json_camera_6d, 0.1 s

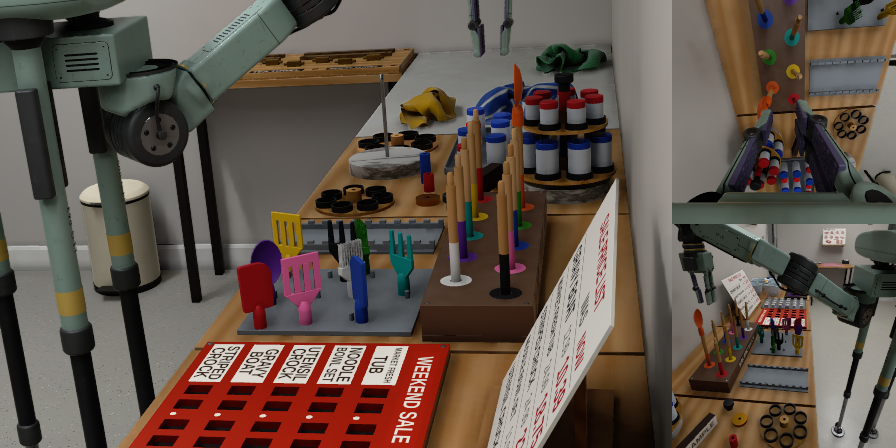R 256 -295 1835, 7 95 32, -96 -3 29, 29. Base. Camera 655, -8 -95 -31
{"arm": {"position": [0.256, -0.295, 1.835], "rotation": [-0.279, 0.325, -0.904, -0.958, -0.026, 0.286], "gripper": 0.029}, "base": [0.000, 0.000, 0.000]}

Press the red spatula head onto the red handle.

{"arm": {"position": [0.211, -0.262, 1.813], "rotation": [-0.364, 0.319, -0.875, -0.929, -0.054, 0.366], "gripper": 0.029}, "base": [0.000, 0.000, 0.000]}
